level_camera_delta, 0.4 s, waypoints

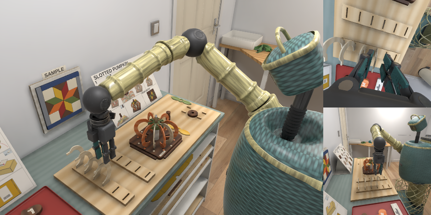R -192 627 650, 1 100 1, 81 0 -59, 28. Camera 803, 1 54 84, 100 -2 0

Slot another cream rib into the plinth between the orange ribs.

R497547498499498501490
